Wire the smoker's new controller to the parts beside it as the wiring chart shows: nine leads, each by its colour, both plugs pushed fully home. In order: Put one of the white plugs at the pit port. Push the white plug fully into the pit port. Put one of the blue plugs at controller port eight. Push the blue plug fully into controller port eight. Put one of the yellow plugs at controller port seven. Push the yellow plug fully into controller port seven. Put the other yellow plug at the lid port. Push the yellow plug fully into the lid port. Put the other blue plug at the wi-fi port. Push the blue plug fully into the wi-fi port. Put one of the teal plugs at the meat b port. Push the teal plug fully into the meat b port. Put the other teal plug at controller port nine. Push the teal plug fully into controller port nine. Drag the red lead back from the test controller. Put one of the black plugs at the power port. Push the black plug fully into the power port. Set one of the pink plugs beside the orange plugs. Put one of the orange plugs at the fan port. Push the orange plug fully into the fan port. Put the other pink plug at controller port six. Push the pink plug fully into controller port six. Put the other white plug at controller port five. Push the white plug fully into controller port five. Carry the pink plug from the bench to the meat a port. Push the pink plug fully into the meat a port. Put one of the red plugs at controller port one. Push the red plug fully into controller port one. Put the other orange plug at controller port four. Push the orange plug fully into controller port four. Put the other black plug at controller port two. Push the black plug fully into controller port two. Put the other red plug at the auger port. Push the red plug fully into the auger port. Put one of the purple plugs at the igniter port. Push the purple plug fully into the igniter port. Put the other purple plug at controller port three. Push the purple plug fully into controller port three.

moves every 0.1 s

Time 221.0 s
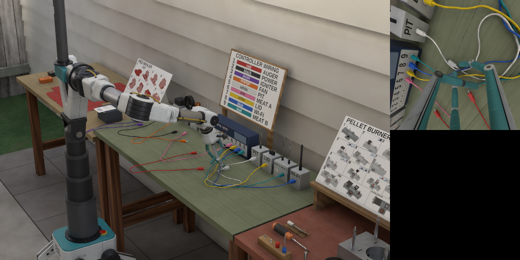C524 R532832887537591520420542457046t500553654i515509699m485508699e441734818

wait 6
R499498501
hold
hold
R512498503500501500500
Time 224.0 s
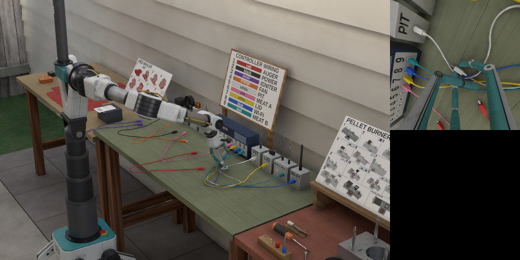C524 R537839893538591519420542458046t500553654i515509699m484509699e449734826

hold
R497498500
hold
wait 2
Ri495497501m505497501
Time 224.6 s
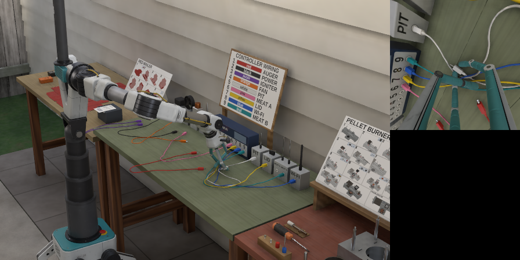C524 R537839893538591519419542458046t500553654i515509699m485509699e449734825

hold
Ri494496501m506497501
Ri493496499m508496499
Ri491495498m509496498
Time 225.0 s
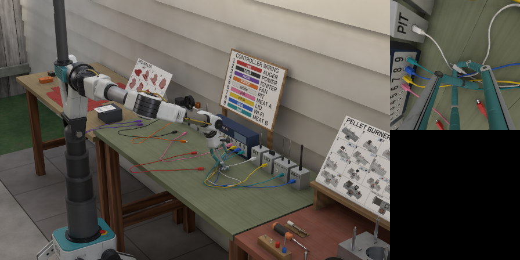C524 R537839893538591519419542458038t500553654i511505701m489505701e449734825

Ri489495497m511496497
Ri487497496m513497496
Ri485499495m515498495
Ri484501495m516500495
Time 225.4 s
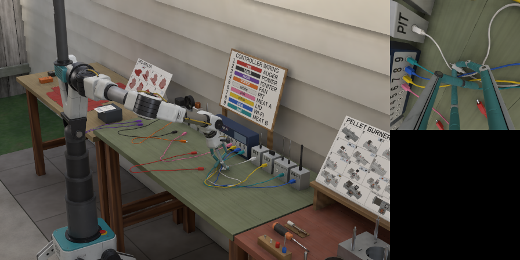C524 R537839893538591519419542458037t500553654i510503701m490504701e449734825

Ri483501495m517501495
hold
hold
hold
R499496492
